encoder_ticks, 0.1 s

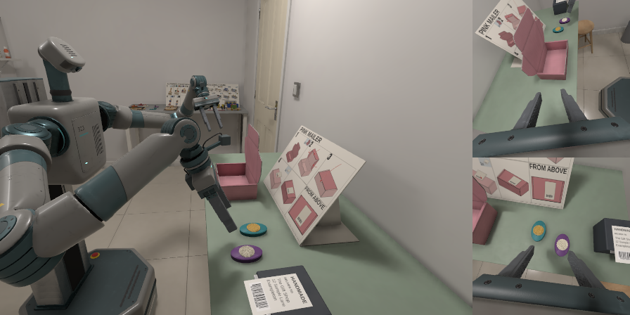R joints 70 59 -48 107 -107 94 34, 661 -387 930, 44 9 -90, 12 -99 -4, 88. L joints 67 46 -28 111 -90 99 -16, 612 228 1025, 34 -52 -79, -92 -35 -17, 50. Torso joints 560. Base. Camera 638 -937 1303, 7 93 -35, 100 -6 3
2845,2719,1505,3270,831,3115,2433,88,2813,2567,1731,3316,1020,3176,1870,50,560,0,0,2048

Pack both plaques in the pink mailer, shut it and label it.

2847,2705,1481,3188,807,3127,2394,88,2971,2501,1543,3197,965,3212,1800,46,562,0,0,2048
